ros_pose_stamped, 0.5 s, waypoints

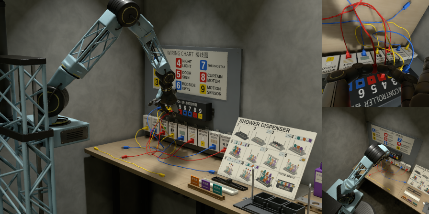R 769 -32 230, 42 31 -85, -1 94 34, 8, tips 0 -18 157, 30 126 156, 0 14 160, -30 126 155. Base. Camera -885 -1632 700, 69 70 -18, 71 -70 0
pose: {position: {x: 0.7695, y: -0.0316, z: 0.2295}, orientation: {x: 0.034, y: 0.962, z: 0.170, w: 0.213}}
gripper: {position: 0.0082}
thumb: {thumb_x: 0.0000, thumb_y: -0.0178, thumb_z: 0.1571}
index: {index_x: 0.0303, index_y: 0.1258, index_z: 0.1558}
middle: {middle_x: 0.0000, middle_y: 0.0137, middle_z: 0.1599}
ring: {ring_x: -0.0303, ring_y: 0.1264, ring_z: 0.1553}
base: {forward: 0.0000, left: 0.0000, turn_left: 0.000}

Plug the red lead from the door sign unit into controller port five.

pose: {position: {x: 0.8112, y: -0.0379, z: 0.2300}, orientation: {x: 0.050, y: 0.962, z: 0.167, w: 0.211}}
gripper: {position: 0.0000}
thumb: {thumb_x: 0.0000, thumb_y: -0.0099, thumb_z: 0.1533}
index: {index_x: 0.0303, index_y: 0.1260, index_z: 0.1556}
middle: {middle_x: 0.0000, middle_y: 0.0023, middle_z: 0.1542}
ring: {ring_x: -0.0303, ring_y: 0.1263, ring_z: 0.1557}
